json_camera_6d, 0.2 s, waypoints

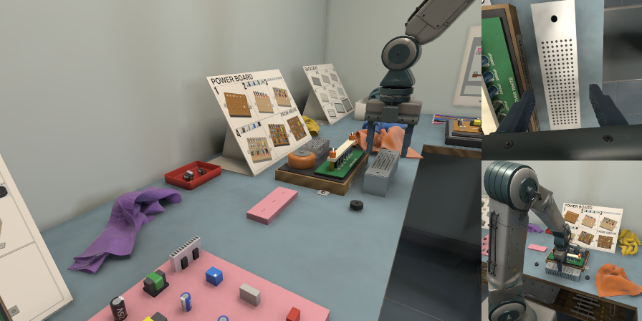R 363 -26 678, 3 94 35, 81 18 -56, 66. Base. Camera 1105, -4 -94 -35
{"arm": {"position": [0.363, -0.026, 0.678], "rotation": [0.581, -0.301, 0.756, 0.813, 0.175, -0.555], "gripper": 0.066}, "base": [0.000, 0.000, 0.000]}

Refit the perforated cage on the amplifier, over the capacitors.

{"arm": {"position": [0.364, 0.003, 0.689], "rotation": [0.581, -0.301, 0.756, 0.813, 0.177, -0.555], "gripper": 0.066}, "base": [0.000, 0.000, 0.000]}
